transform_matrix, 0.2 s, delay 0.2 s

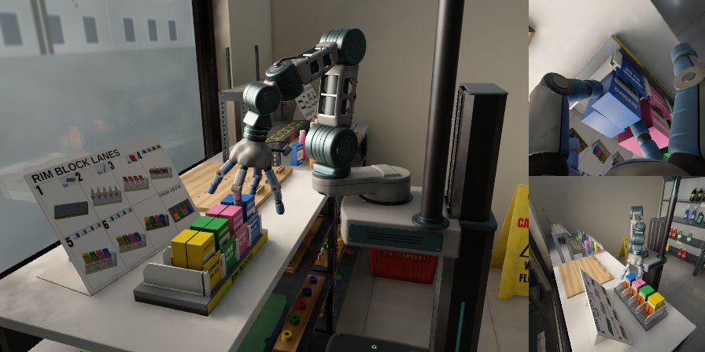R 394 278 1006, 18 9 -98, 2 100 9, 58, tips 0 -38 156, 98 0 156, 0 39 157, -97 0 156. Base. Camera 5 1202 1395, 32 -89 -31, -94 -33 -4
matrix: -0.983 0.023 0.180 0.394 0.039 0.995 0.087 0.278 -0.177 0.093 -0.980 1.006; gripper: 0.058; thumb: 0.000 -0.038 0.156; index: 0.098 0.000 0.156; middle: 0.000 0.039 0.157; ring: -0.097 0.000 0.156
base: 0.000 0.000 0.000

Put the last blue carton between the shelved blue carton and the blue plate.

matrix: -0.983 0.023 0.180 0.393 0.039 0.995 0.087 0.278 -0.177 0.093 -0.980 1.029; gripper: 0.057; thumb: 0.000 -0.037 0.156
